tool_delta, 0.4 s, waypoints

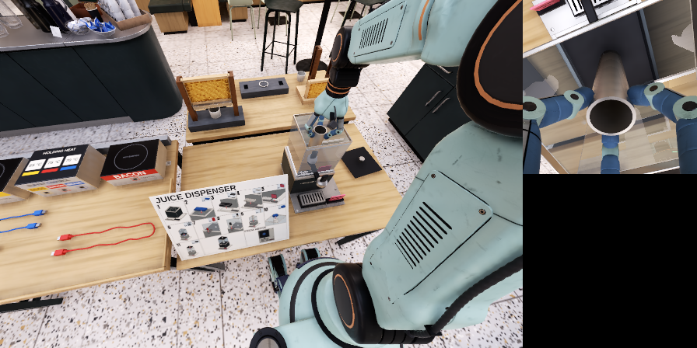R 198 434 423, 0 100 1, -76 -1 65, 37, tips 0 -25 146, 24 13 146, -23 14 146. Base. Camera 739, 0 86 51, 100 0 0

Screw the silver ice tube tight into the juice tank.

R499500499501500597486t500522490i474485485m526484485 B500500500
